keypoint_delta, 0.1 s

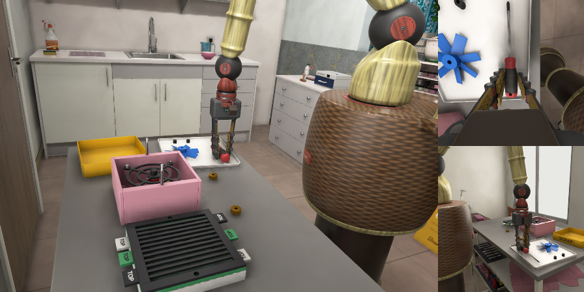R 39 406 962, 0 100 0, 96 0 28, 31. Camera 434, 3 37 93, 100 -7 0

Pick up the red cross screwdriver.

R499490501506499500497499498
